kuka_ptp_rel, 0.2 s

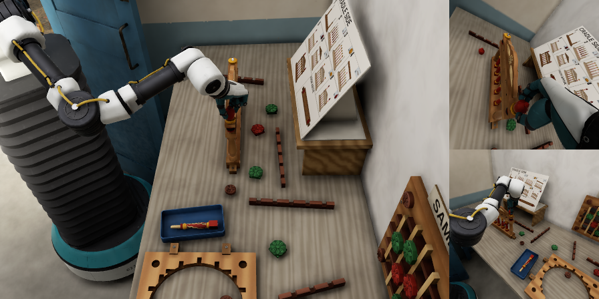R joints 14 64 88 78 -70 -26, 463 -523 244, -1 -1 -100, 92 40 -1, 25, tips 15 26 124, 24 66 125, 7 66 126, -10 40 61, -21 39 55. Torso joints 448. Base. Camera 42 -1302 1024, 31 61 -73, 86 -51 -6

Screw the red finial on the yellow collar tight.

PTP_REL {A1 -7.35, A2 2.64, A3 7.09, A4 -11.45, A5 6.70, A6 24.20}
GRIP(9.6)
SET_ring({ring_x 0.1, ring_y -0.1, ring_z -1.6})
